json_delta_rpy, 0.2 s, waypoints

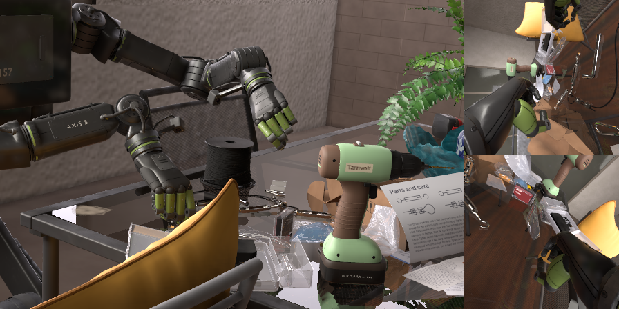R 551 -24 2, 6 0 -100, 99 -14 6, 4, tips 18 33 106, 18 61 108, 7 44 74, -10 40 66, -21 39 60. L 610 250 119, 56 24 -80, -46 88 -6, 13, tips 17 -27 106, 17 -67 107, 7 -43 74, -10 -40 66, -21 -40 59. Camera 1436 -1062 481, -57 78 -24, 80 60 7

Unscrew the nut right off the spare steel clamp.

{"right": {"position": {"x": 0.1, "y": -3.4, "z": -0.2}, "rotation": {"roll": -0.2, "pitch": 0.1, "yaw": 0.4}, "grip": 0.00, "thumb": {"thumb_x": 0.0, "thumb_y": 5.0, "thumb_z": 0.0}, "index": {"index_x": 0.0, "index_y": -5.0, "index_z": 0.0}, "middle": {"middle_x": 0.0, "middle_y": 0.1, "middle_z": 0.2}, "ring": {"ring_x": 0.0, "ring_y": 0.1, "ring_z": -0.4}, "little": {"little_x": 0.2, "little_y": 0.0, "little_z": 0.1}}, "left": {"position": {"x": 0.5, "y": -0.3, "z": -0.1}, "rotation": {"roll": -0.2, "pitch": 0.4, "yaw": 0.0}, "grip": 0.15, "thumb": {"thumb_x": 0.6, "thumb_y": 0.5, "thumb_z": 0.1}, "index": {"index_x": 0.1, "index_y": -0.6, "index_z": 0.2}, "middle": {"middle_x": 0.0, "middle_y": -0.3, "middle_z": -0.6}, "ring": {"ring_x": -0.1, "ring_y": -0.7, "ring_z": -0.6}, "little": {"little_x": -0.4, "little_y": 0.0, "little_z": -0.7}}}
